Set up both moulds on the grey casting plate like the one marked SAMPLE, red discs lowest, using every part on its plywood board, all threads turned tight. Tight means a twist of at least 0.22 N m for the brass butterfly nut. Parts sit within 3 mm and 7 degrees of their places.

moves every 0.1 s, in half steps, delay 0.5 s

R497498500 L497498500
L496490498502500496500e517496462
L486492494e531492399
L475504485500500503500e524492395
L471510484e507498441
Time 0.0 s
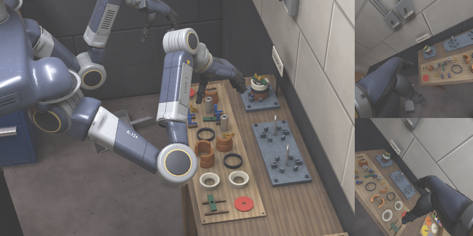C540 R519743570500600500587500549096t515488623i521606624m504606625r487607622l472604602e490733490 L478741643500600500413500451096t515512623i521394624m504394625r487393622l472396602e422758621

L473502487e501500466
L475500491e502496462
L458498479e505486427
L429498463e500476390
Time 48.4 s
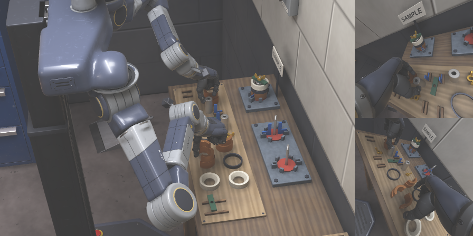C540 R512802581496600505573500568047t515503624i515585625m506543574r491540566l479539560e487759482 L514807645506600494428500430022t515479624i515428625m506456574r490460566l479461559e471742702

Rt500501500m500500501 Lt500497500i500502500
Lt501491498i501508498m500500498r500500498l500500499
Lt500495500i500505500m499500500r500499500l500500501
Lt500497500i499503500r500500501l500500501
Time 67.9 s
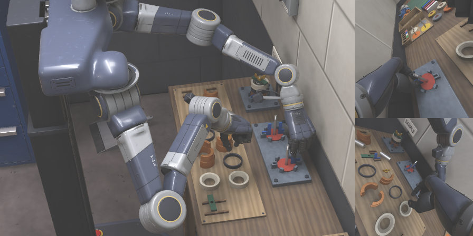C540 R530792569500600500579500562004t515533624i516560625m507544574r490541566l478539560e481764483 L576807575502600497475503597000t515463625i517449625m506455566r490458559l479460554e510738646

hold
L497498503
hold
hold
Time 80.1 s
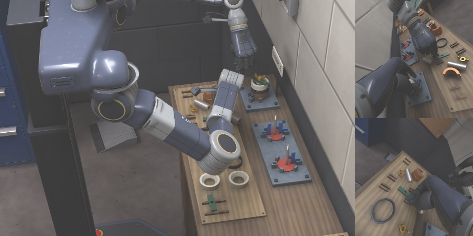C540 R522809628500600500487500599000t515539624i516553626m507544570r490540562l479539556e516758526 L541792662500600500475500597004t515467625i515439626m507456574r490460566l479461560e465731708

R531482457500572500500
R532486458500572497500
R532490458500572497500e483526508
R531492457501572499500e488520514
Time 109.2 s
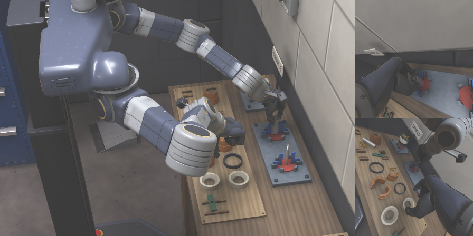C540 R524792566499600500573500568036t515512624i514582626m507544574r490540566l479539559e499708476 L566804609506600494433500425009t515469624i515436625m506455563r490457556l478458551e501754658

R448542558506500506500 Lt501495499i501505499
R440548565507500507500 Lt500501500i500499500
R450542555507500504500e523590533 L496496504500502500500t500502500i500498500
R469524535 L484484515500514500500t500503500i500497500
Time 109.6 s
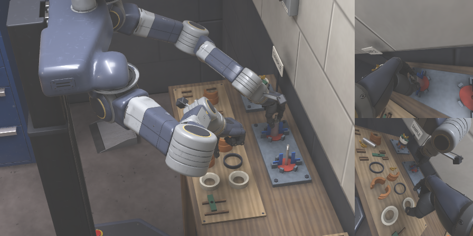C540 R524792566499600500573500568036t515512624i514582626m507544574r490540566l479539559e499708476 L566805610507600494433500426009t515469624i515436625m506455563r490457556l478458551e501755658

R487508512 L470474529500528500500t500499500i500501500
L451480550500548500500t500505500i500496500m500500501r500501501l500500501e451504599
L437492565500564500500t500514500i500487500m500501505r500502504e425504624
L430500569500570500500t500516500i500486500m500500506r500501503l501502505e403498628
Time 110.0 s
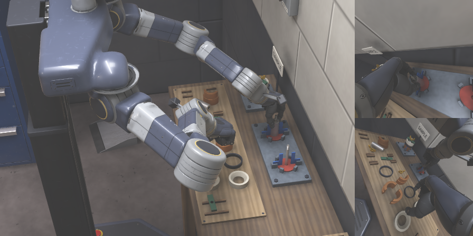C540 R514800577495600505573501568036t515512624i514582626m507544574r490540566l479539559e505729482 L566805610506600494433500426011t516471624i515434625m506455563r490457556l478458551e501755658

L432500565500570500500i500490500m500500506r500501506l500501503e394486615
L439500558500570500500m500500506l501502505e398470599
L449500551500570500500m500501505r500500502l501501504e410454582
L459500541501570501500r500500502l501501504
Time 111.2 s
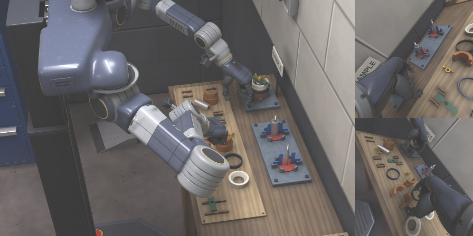C540 R512802580495600506573500568036t515512624i514582626m507544574r490540566l479539559e506731483 L537802637496600493411500546036t515488624i515419625m506456574r490459565l478461559e462735708

L481500515500572500500e532514484
L481500515500572500500e541502483
L481498515501572499500e547498480
L480500514501572499500e549494479
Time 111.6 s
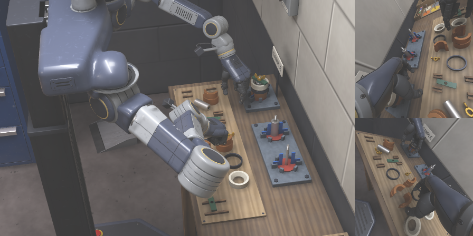C540 R512802580495600506573500568036t515512624i514582626m507544574r490540566l479539559e506731483 L534802641494600496442500581036t515488624i515419625m506456574r490460566l478461559e462736708

L481500515501570499500e550488477
L481500515500570500500
L480500516501570501500
L480500516503570500500e545486474
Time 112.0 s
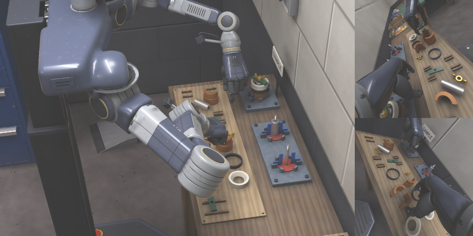C540 R512802580495600506573500568036t515512624i514582626m507544574r490540566l479539559e506731483 L530802644493600499492501600036t515488624i515419625m506456574r490460566l478461559e469738705

L480500516501570499500e545482474
L481500515500570500500e537484476
L480500516500570500500e533486477
L478500515500572500500e530482480
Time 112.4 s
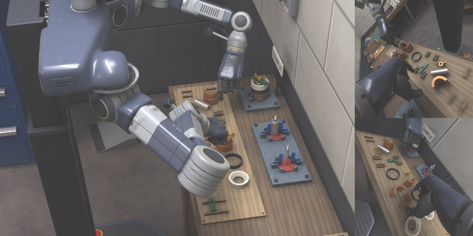C540 R512802580495600506573500568036t515512624i514582626m507544574r490540566l479539559e506731483 L526802648494600502544501590036t515488624i515419625m506456574r490460566l478461559e479736700

L478500515500572500500
L480498516501570499500
L480498516501568499500e517476489
L481500515500562500500e517462489
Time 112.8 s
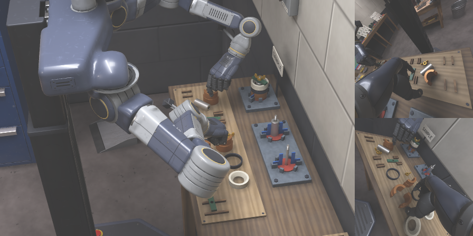C540 R512802580495600506573500568036t515512624i514582626m507544574r490540566l479539559e506731483 L522802652496600505583500555036t515488624i515419625m506456574r490460566l478461559e486732696

L486500511500552500500e517460489
L488500508500536500500
L493500504500518500500
hold
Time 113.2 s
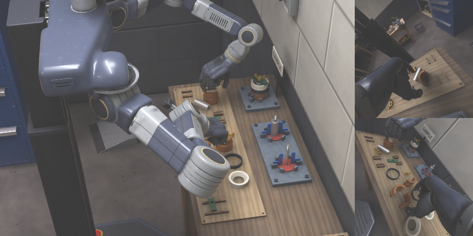C540 R512802580495600506573500568036t515512624i514582626m507544574r490540566l479539559e506731483 L518802655500600506600500504036t515488624i515419625m506456574r490460566l478461559e490728693

hold
hold
hold
L499498499
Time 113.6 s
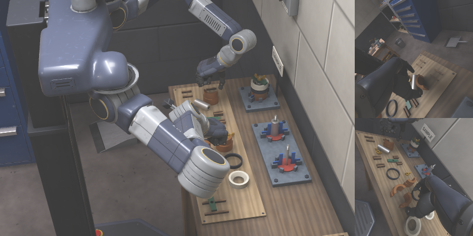C540 R512802580495600506573500568036t515512624i514582626m507544574r490540566l479539559e506731483 L516803658502600506596500471036t515488624i515419625m506456574r490460566l478461559e492722692

R499500501
R500500503 L499498499
L499500499
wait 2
L496508498
L496518498503498500500
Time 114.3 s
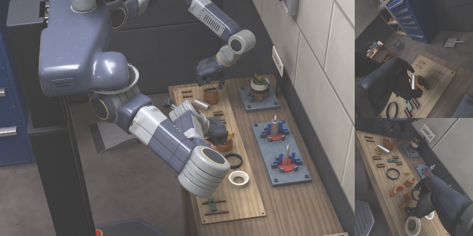C540 R512802580495600506573500568036t515512624i514582626m507544574r490540566l479539559e506731483 L516802658502600506595500470036t515488624i515419625m506456574r490460566l478461559e492723692

L497528500
L500532500
L499526499
L497518500t500496500i500504500
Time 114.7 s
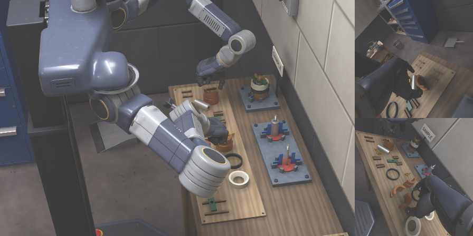C540 R512802580495600506573500568036t515512624i514582626m507544574r490540566l479539559e506731483 L516803658502600506595500470036t515488624i515419625m506456574r490460566l478461559e492723692

Lt500488500i500512500
Li500512500
Lt499489500i500512500
Lt500496499i501505499
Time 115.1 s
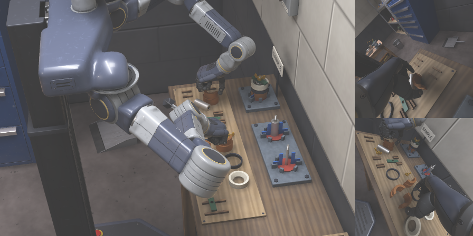C540 R512802580495600506573500568036t515512624i514582626m507544574r490540566l479539559e506732483 L516810657502600507596501471036t515488624i515419625m506456574r490460566l478461559e493727691

Lt501484496i502516496m500500498r500499498l501500498
Lt502473492i504526491m500500497r500500497
Lt503471492i504527491m500500497r500500497l501500497
Lt503469491i505530490m500500497r500500497
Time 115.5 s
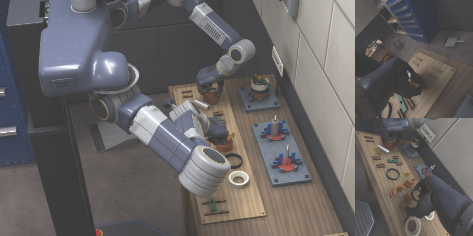C540 R512802580495600506573500568036t515512624i514582626m507544574r490540566l479539559e506731483 L516811658502600507596500471025t515482625i515426626m506456574r490460566l478461559e493728691

L499494499i504529490m500500497r500500497l501500497
L499488499m500500497r500500497
L500476497500496500500m500500497r500500497l500500498e501482501
L503464497500492500500m500500497r500499497l500500498
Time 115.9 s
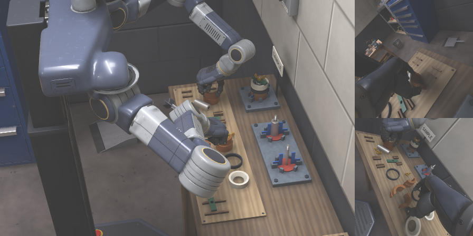C540 R512802580495600506573500568036t515512624i514582626m507544574r490540566l479539559e506732483 L516811658502600507596500471023t515480624i515428625m507456571r490460563l479461557e493728691

L507454493500484500500
L510454488500474500500m500500497r500499498l500499498
L517464486500462500500
L523476484497454500500e504500496
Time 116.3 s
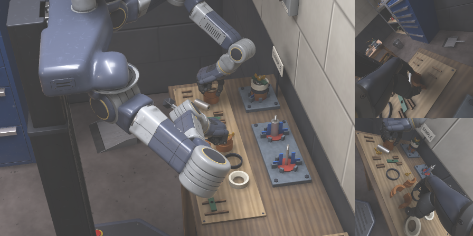C540 R512802580495600506573500568036t515512624i514582626m507544574r490540566l479539559e506731483 L516809657502600507596500472023t515480624i515428625m507456567r490460560l479461554e493726691

L526488481497446500500m500499499r499499499l500499499
L529494478500442500500
L529496478500440500500
L532496478499440499500r500499499l500499500e497514500
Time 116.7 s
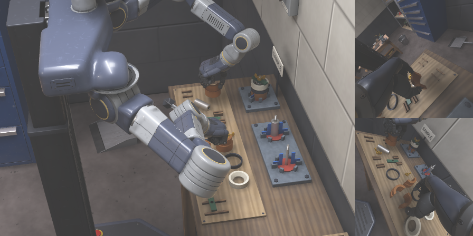C540 R512802580495600506573500568036t515512624i514582626m507544574r490540566l479539559e506731483 L519800655500600508600501491023t515480624i514428625m507456564r490459557l479460552e492724691

L530498480499438499500e493512504
L529498478499438499500e494510506
L529498478499440499500e487512510
L532496478499440499500e486510511
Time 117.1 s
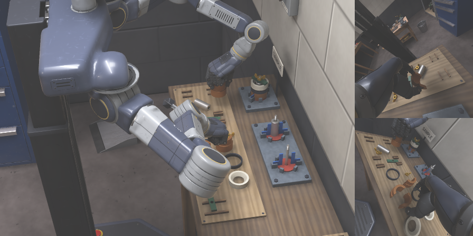C540 R512802580495600506573500568036t515512624i514582626m507544574r490540566l479539559e506731483 L525798651497600507594501533023t515480624i514428625m507455563r490458556l478459551e493727691

L530496480499440499500e484510512
L530496480499440499500e481510515
L529496478499440499500e481508515
L529498478500438497500e480506516
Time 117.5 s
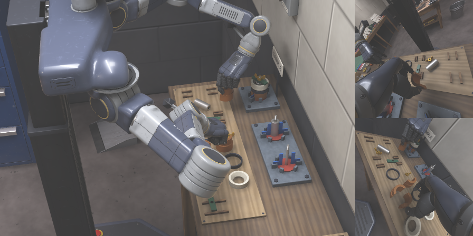C540 R512802580495600506573500568036t515512624i514582626m507544574r490540566l479539559e506731483 L532799646495600504569500572023t515480624i514428625m507455563r490457556l478458551e491729692

L529496478500438497500e480502516
L529496478499440499500e483500514
L530496480499440499500e483496514
L530498480500438497500e487490512
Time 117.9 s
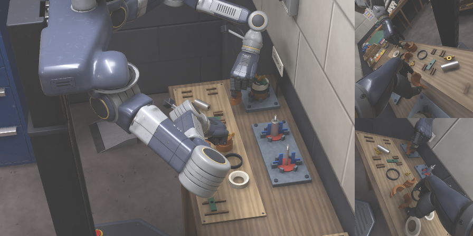C540 R512802580495600506573500568036t515512624i514582626m507544574r490540566l479539559e506731483 L540799641494600501530501595023t515480624i514428625m507455563r490457556l478458551e487731695

L529496478501438499500e494482508
L529496475501440499500e503472503
L530496477500440497500e511460497
L529496478499440499500e524442488
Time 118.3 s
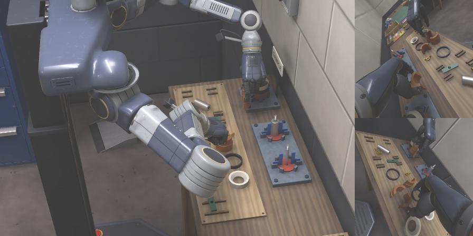C540 R512802580495600506573500568036t515512624i514582626m507544574r490540566l479539559e506731483 L547799637495600499484501599023t515480624i514428625m507455563r490457556l478458551e483731699

L526496478501446499500e536420474
L523498481501452499500e546406456
L522496482500454500500e547416447
L520494484499458499500e537448454
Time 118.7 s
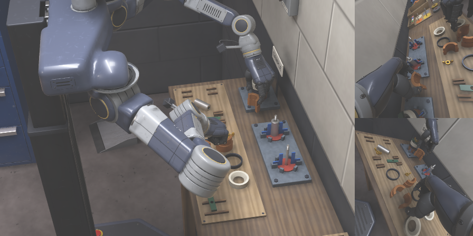C540 R512802580495600506573500568036t515512624i514582626m507544574r490540566l479539559e506731483 L554799632496600497442500581023t515480624i514428625m507455563r490457556l478458551e483725700

L516498482499460499500e525490471
L516498482500456500500e517532486
L520498478500448500500e519552488
L521502472500444500500e531546468
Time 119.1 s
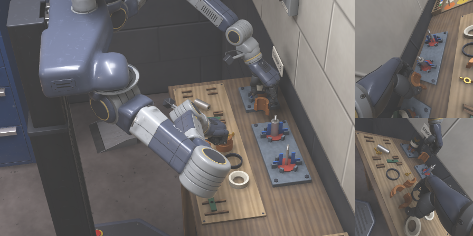C540 R512802580495600506573500568036t515512624i514582626m507544574r490540566l479539559e506731484 L560799628498600497416499554023t515480624i514428625m507455563r490457556l478458551e492707691

L511508465501446499500e538538453
L501512460501454499500e537530449
L494510464501466499500
L492508474500478500500
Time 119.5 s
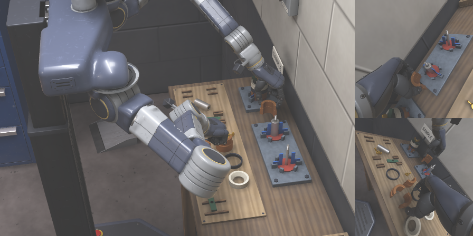C540 R512802580495600506573500568036t515512624i514582626m507544574r490540566l479539559e506731483 L564799624499600496403500524023t515480624i514429625m507455563r490457556l478458551e496710687

L495502489500490500500
hold
hold
hold
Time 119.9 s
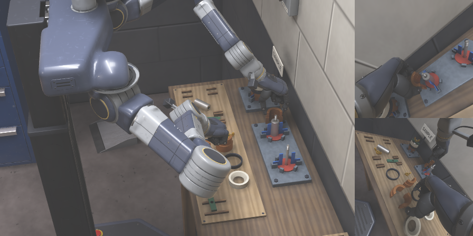C540 R512802580495600506573500568036t515512624i514582626m507544574r490540566l479539559e506732483 L565802616501600497400500490023t515480624i514429625m507455563r490457556l478458551e503717678

R496510501 L499500496497500503500
R493522504499500499500 L500502492496502504500
R494530503 L500502492
R497532500 L500502494499502501500
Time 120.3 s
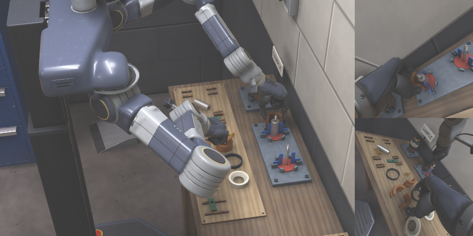C540 R512802580495600506573500568036t515512624i514582626m507544574r490540566l479539559e506731483 L565802615501600497401500486023t515480624i514428625m507455563r490457556l478458551e504718676

R497526500 L499506499499500501500t502469491
R497518500t500505500i500496500 L499508499
R499508501t500513500i500489500 L497508500
Rt500513500i500488500 L497508500
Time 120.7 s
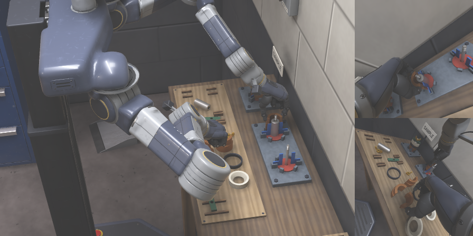C540 R512806581495600505573500568036t515512624i514582626m507544574r490540566l479539559e506736484 L565803613499600495401498487023t515480624i514428625m507455563r490457556l478458551e505719675

Rt500511500i501487500 L499508501
Rt501505499i502493499 L497506500
Rt502516496i503482495m500500497r500500498l500500498 L497504500
Rt503527492i504472491r500500497 L499504501
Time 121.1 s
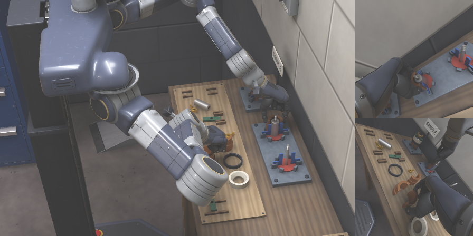C540 R512811581495600505573500568029t515517625i514578626m507544574r490540566l479539559e505739484 L566805613498600495401497487023t515480624i514428625m507455563r490457556l478458551e505720675

Rt503530491i504471490m500500497l501500497
Rt503532490i504470490m500500497r500500497
Rm500500497r500500497l501501497
Rm500500497
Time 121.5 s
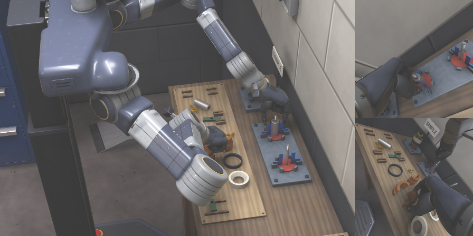C540 R512811581495600505573500568025t515519625i515574626m507544574r490540566l479539559e505739484 L566807613498600495401497487023t515480624i514428625m507455563r490457556l478458551e505722675

Rm500500497r500500497l500500498
Rm500500497l500500498
Rm500500497r500501497l500500498
hold
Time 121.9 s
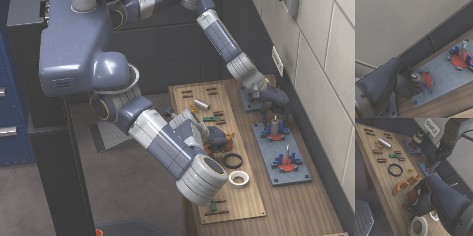C540 R512811581495600505573500568023t515520624i516573625m507544569r490540562l479539556e505739484 L566808613498600495401497487023t515480624i514428625m507455563r490457556l478458551e505722675

Rm500501497l500501498
R497496500
Rr499501499
hold
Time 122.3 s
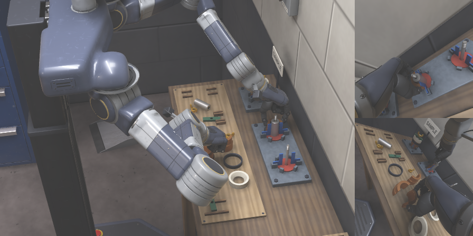C540 R512811581495600505573500568023t515521624i515573625m507544565r490540558l479540553e505739484 L566808613498600495401497487023t515480624i514428625m507455563r490457556l478458551e505722675

hold
Rr500502499l500501500 L497498500t500484497i502515497
Lt501500500i500501500
Lt500501500i500499500
Lt500502500i500497500
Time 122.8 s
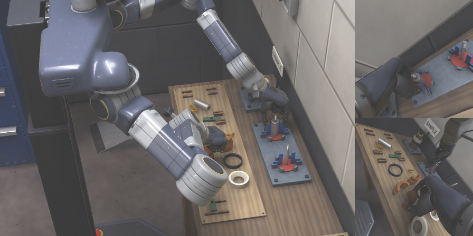C540 R512811581495600505573500568023t515521624i515573625m507545563r490541557l478541551e505739484 L566808613498600495401497487023t515480624i514428625m507455563r490457556l478458551e505722675

Lt500503500i500497500
R499498501 Lt500507500i500492500m500501503r500501502l500501501
Lt500505500i500494500m500500506r500503503l500500503
Lt500502500i501496500m500500506r500502506l500501504
Lm500500506r500501504
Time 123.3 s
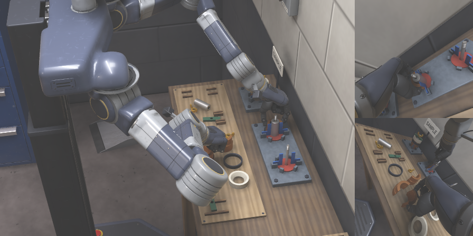C540 R512811581495600505573500568023t515521624i515573625m507545563r490543556l478542551e505739484 L566808613498600495401497487027t515483625i514427625m507455563r490457556l478458551e505722675

Lm500501505r500500503l501502505
Lm500501504r500500502
Lr500500502
Lr500500502l500500502
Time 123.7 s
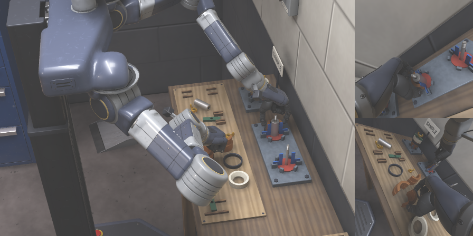C540 R512811581495600505573500568023t515521624i515573625m507545563r490543556l478542551e505739484 L566808613498600495401497487036t515488625i514420625m507456567r490460558l478459553e505722675

Lm500500501r500500502
Rt504531490 L493484504r500500502
L487458510501496499500r500500502l501500500e497468508
R497496500 L467452529506488500500t500495500i500505500
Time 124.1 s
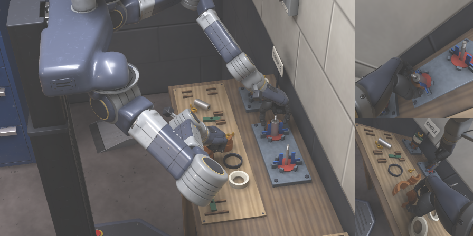C540 R512811581495600505573500568023t515521624i515573625m507545563r490543556l478542551e505739484 L566808613498600495401497487035t515488625i515419625m507457573r490460563l478461558e505722675

R497492500 L436470555510476502500
R497484503 L417488573513470502500i500505500e476478536
R500470503 L412496578514466503500t500496500i500505500e478478532
R504462504500502500500 L412498578514466506500t500496500e480486525
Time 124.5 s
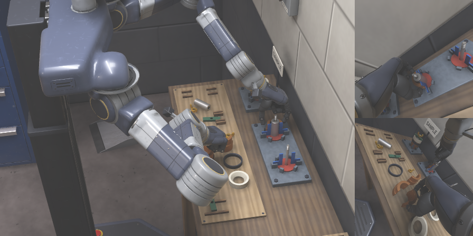C540 R512811581495600505573500568023t516521624i515573625m507545563r490543556l478542551e505739484 L565804614498600495401498485035t515488625i515419625m507457574r490460565l478461560e504719676

R511456506500504500500 L412498578515466507500e477490530
R527458508500508500500 L412500578515466507500t501488498i501512498m500500498r500500498l500500499e477494528
R546468514499514499500e526474522 L413500580515466507500t500495499i500504499m499500500r500500499l500501500e474492528
R566480520499520499500e532486533 L413500580514466509500t500501500i500498500r500500501e474492530
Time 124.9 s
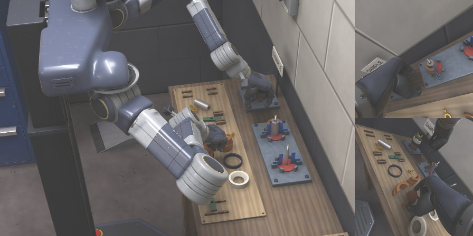C540 R512807581495600505573500568023t516521624i515573625m507545563r490543556l478542551e505737484 L549800628497600503406499465026t515483625i515425625m507457574r490460566l479461559e500713683

R581488525499524499500e531498539 L413500580512466510500r500500501l500500501e469492532
R590494525499528499500e531504545 L422500571511470509500e468494533
R594496527499530499500e531506548 L436498558510476507500e472496523
R594498527499530499500e530508552 L455500537507484507500
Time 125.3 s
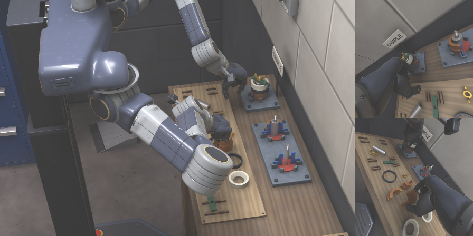C540 R518800583496600505578500563023t516521624i515573625m507545563r490543556l478542551e510731487 L530799645491599512418499443013t516473624i516434624m506457573r490460565l479461559e494711690

R593498525497528497500e530504555 L478500515
R591498527497528497500e528502556 L494500503501498501500
R590498528499528499500e527504563
R574502535499526499500e524506566
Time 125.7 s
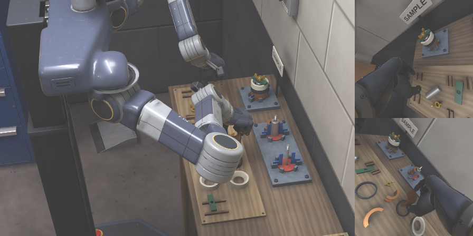C540 R538798589497600504589501546023t516521624i515573625m507545563r490543556l478542551e516731496 L513799660482597516432500426021t515478624i516428625m506457574r490460566l479461560e487710696

R551510542499520499500e519510567
R530512543500514497500e514512561 L497498500
R513512534500508497500e509510547
R502508523500504497500
